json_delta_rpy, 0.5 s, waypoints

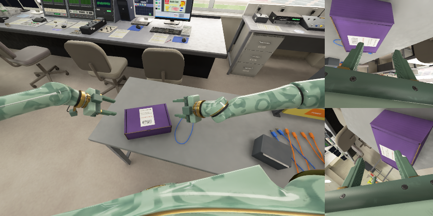R 445 -151 178, 61 50 -62, -71 0 -71, 60. L 511 154 180, 19 -62 -76, 98 5 21, 60. Base. Head -11 53. Camera 125 -14 627, 59 -12 -80, -20 -98 0

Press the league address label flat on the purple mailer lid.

{"right": {"position": {"x": 0.9, "y": -5.2, "z": 0.7}}, "left": {"position": {"x": 0.5, "y": 5.1, "z": 0.8}, "rotation": {"roll": 0.1, "pitch": 0.2, "yaw": 0.0}}, "base": {"forward": -0.1, "left": 0.1, "turn_left": 0.0}}
